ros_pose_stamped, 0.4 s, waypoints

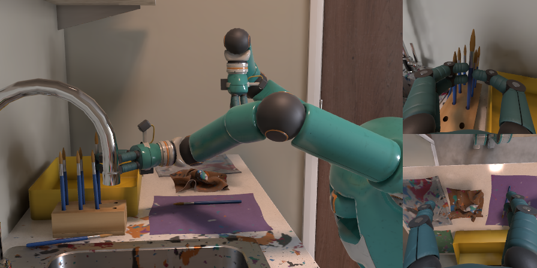R 386 -209 176, -1 0 -100, 0 100 0, 126, tips 0 -75 146, 12 74 147, -12 74 147. L 757 78 153, 96 27 -2, 27 -96 0, 5, tips 0 13 129, 12 -9 130, -12 -10 131. Base. Camera 637 1159 412, -11 -98 -18, -99 11 -1
right_pose: {position: {x: 0.3865, y: -0.2091, z: 0.1757}, orientation: {x: 0.000, y: -1.000, z: -0.001, w: 0.004}}
right_gripper: {position: 0.1261}
right_thumb: {thumb_x: 0.0000, thumb_y: -0.0749, thumb_z: 0.1456}
right_index: {index_x: 0.0115, index_y: 0.0736, index_z: 0.1467}
right_middle: {middle_x: -0.0115, middle_y: 0.0736, middle_z: 0.1467}
left_pose: {position: {x: 0.7571, y: 0.0777, z: 0.1527}, orientation: {x: -0.706, y: -0.096, z: -0.695, w: 0.095}}
left_gripper: {position: 0.0050}
left_thumb: {thumb_x: 0.0000, thumb_y: 0.0125, thumb_z: 0.1291}
left_index: {index_x: 0.0115, index_y: -0.0095, index_z: 0.1304}
left_middle: {middle_x: -0.0115, middle_y: -0.0096, middle_z: 0.1307}
base: {forward: 0.0000, left: 0.0000, turn_left: 0.000}

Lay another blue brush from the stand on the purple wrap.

right_pose: {position: {x: 0.3865, y: -0.2089, z: 0.1761}, orientation: {x: 0.000, y: -1.000, z: -0.001, w: 0.003}}
left_pose: {position: {x: 0.7545, y: 0.0770, z: 0.1858}, orientation: {x: -0.710, y: -0.097, z: -0.692, w: 0.094}}
left_gripper: {position: 0.0009}
left_thumb: {thumb_x: 0.0000, thumb_y: 0.0102, thumb_z: 0.1277}
left_index: {index_x: 0.0115, index_y: -0.0080, index_z: 0.1298}
left_middle: {middle_x: -0.0115, middle_y: -0.0072, middle_z: 0.1296}
base: {forward: -0.0001, left: 0.0002, turn_left: 0.000}
